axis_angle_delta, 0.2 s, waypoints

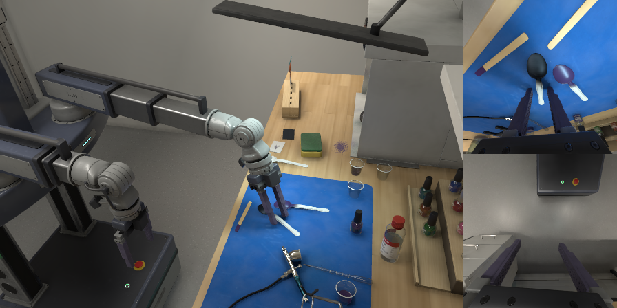R 479 -222 776, 0 0 -100, 10 100 0, 80. L 804 -53 799, 36 -23 -90, 55 84 0, 30. Camera 941 -743 1544, -27 75 -60, 95 29 -7

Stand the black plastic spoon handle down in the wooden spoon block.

right position: 0.0 0.0 0.0
left position: -0.1 0.1 -0.1; rotation: 0.58 0.81 0.10 0.2
